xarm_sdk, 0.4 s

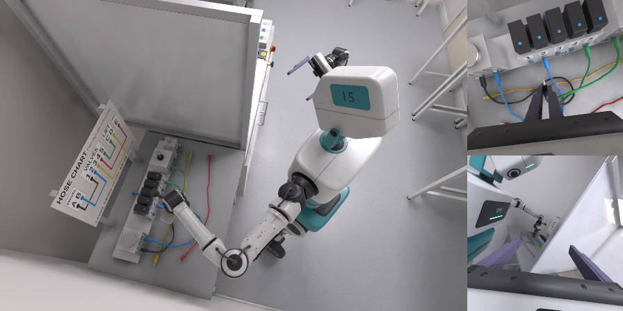R 341 -171 353, 11 99 -7, 92 -8 39, 128. L 400 575 77, 20 10 -98, 39 -92 -1, 13. Base. Camera 8 609 1243, 30 -33 -89, -72 -69 1
right.set_servo_cartesian([340.7, -171.4, 353.4, 100.1, -66.6, 164.1])
right.set_gripper_position(850)
left.set_servo_cartesian([400.0, 574.9, 77.3, -179.2, -12.7, 22.9])
left.set_gripper_position(84)
base.move(0.0, 0.0, 0.0)

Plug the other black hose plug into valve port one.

left.set_servo_cartesian([427.4, 611.6, 61.9, -180.1, -12.9, 31.2])
left.set_gripper_position(2)
base.move(-0.1, 0.0, 0.0)
